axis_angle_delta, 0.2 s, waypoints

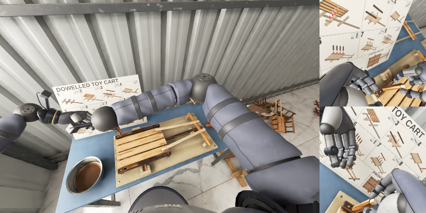R 431 161 139, 1 1 -100, 98 21 1, 8, tips 15 31 124, 15 63 125, 7 44 66, -10 42 58, -22 40 53. L 442 263 153, -49 -77 -41, -84 29 47, 20, tips 15 -29 124, 21 -64 126, 4 -64 125, -12 -65 122, -28 -67 110. Base. Camera 130 -9 578, 68 -8 -73, -11 -99 0

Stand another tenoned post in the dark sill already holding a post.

right position: 0.0 0.0 0.0; gripper: 0.9; thumb: 0.0 -0.1 0.0; index: 0.0 0.0 0.0; middle: 0.0 0.0 0.5; ring: 0.0 -0.1 0.4; little: 0.1 0.0 0.3
left position: 0.0 0.0 0.0; gripper: 2.0; thumb: 0.0 0.1 0.1; index: 0.0 0.0 0.0; middle: 0.0 0.0 0.0; little: 0.0 0.0 0.0
base: 0.0 0.0 0.0
